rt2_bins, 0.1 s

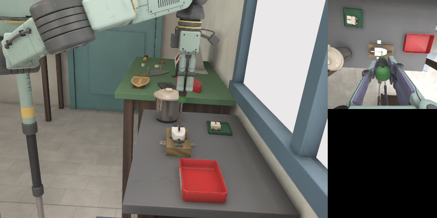R 686 144 917, 0 0 -100, 38 -93 0, 28. Base. Camera 879 -623 1123, -29 89 -35, 94 33 6

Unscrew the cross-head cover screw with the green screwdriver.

0 128 128 128 128 128 171 216 128 128 128
